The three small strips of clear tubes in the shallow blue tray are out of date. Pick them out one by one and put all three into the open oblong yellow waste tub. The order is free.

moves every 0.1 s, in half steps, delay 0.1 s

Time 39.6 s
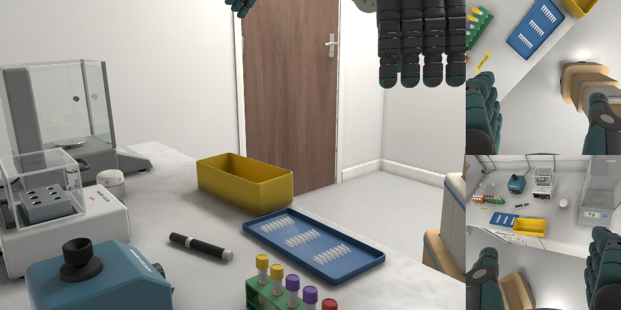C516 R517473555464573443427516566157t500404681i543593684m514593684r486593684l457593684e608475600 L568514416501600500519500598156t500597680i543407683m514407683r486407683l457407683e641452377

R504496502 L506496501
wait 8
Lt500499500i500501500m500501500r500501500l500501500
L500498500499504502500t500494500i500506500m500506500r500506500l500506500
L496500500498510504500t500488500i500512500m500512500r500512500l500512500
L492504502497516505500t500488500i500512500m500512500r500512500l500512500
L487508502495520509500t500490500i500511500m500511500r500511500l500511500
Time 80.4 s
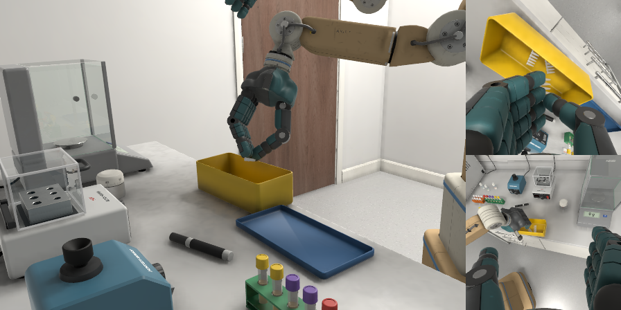C516 R517473556464573443427516566157t500404681i543593684m514593684r486593684l457593684e608476599 L508564471468590472593526475000t500513678i543493682m514493682r486493683l457493682e609507466

L504530500
L504518500m500504498r500504498
L504506500t500494497i500500499m500500499r500500499l500500499
Lt500503500i500493500m500493500r500493500l500493500
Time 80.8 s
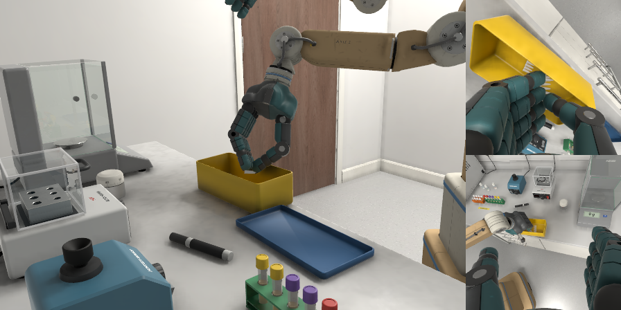C516 R517473555464573443427516566157t500404681i543593684m514593684r486593684l457593684e608476599 L508570471468590472593526475000t500513678i543493682m514493682r486493682l457493682e610508466

L502496501t500509502i500488501m500488501r500488501l500488501
Lt500511503i500489501m500489501r500489501l500489501
Lt500509502
Lt500505501
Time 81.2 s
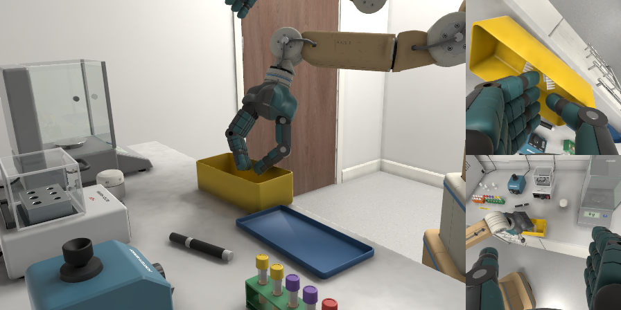C516 R517473555464573442427516566157t500404681i543593684m514593684r486593684l457593684e608476599 L508570471467590473593526475013t500520680i543481683m514481683r486481683l457481683e610508466

hold
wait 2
L503484499
L503472499t500503500i500497500m500497500r500497500l500497500
L504452500t500509500i500491500m500491500r500491500l500491500
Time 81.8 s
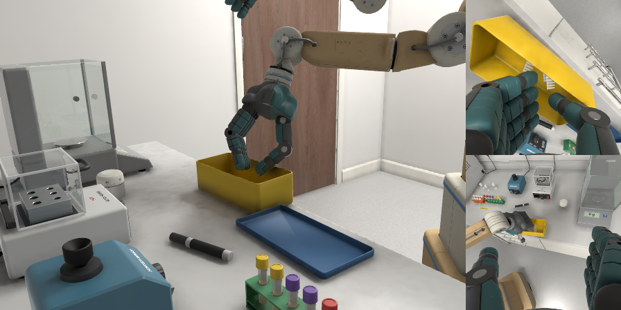C516 R517473555464573442427516566157t500404681i543593684m514593684r486593684l457593684e608476599 L508567471467590473593526475017t500523680i543480683m514480683r486480683l457480683e610508465

L506434501t500514500i500486500m500486500r500486500l500486500
L511414501501500507500t500516500i500485500m500485500r500485500l500485500
L521404500500500513500
L533412497501500519500
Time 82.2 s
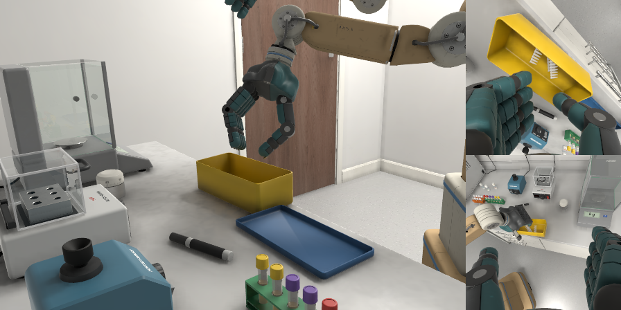C516 R517474555464573442427516566157t500404681i543593684m514593684r486593684l457593684e608476599 L509553471464589473592530475043t500535680i543466683m514466683r486466683l457466683e613510464

L542426498501498523500
L545448497500498521500
L542464498500498513500
L532480499499500506500
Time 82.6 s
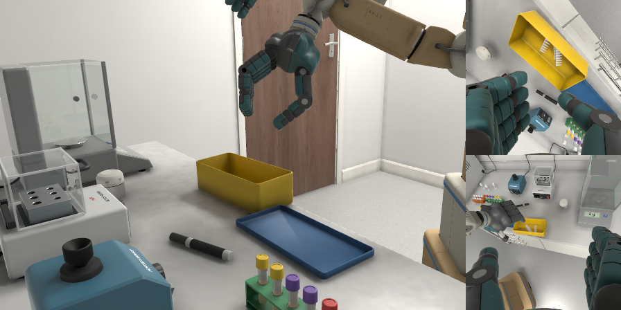C516 R518473555464573442427516566157t500404681i543593684m514593684r486593684l457593684e608475599 L518538470450583474586545476052t500540680i543463683m514463683r486463683l457463683e624516464

L523488499
hold
hold
hold
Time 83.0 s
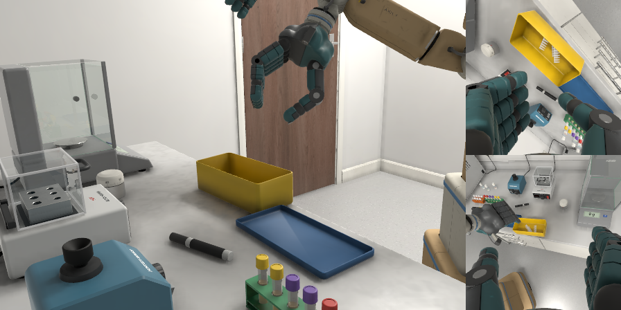C516 R517473555464573442427516566157t500404681i543593684m514593684r486593684l457593684e608475599 L521537470449582474586545475052t500540680i543463683m514463683r486463683l457463683e626517464

hold
hold
hold
hold
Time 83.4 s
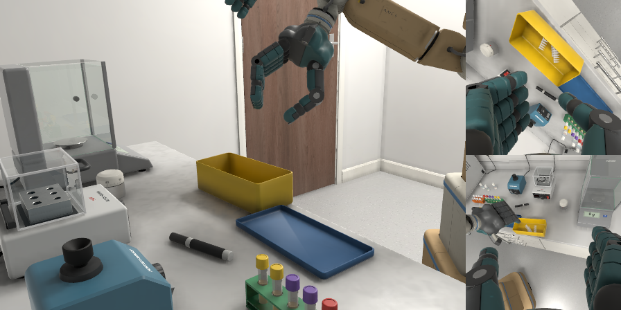C516 R517473555464573442427516566157t500404681i543593684m514593684r486593684l457593684e608475599 L521537470449582474586545475052t500540680i543463683m514463683r486463683l457463683e626517464

hold
hold
hold
hold
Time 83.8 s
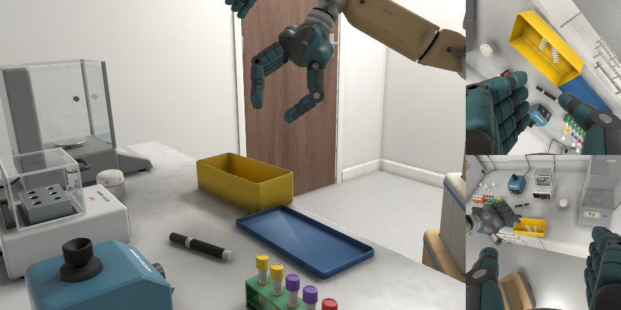C516 R517473555464573442427516566157t500404681i543593684m514593684r486593684l457593684e608476599 L521537470449582474586545475052t500540680i543463683m514463683r486463683l457463683e626517464

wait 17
L504496502
done
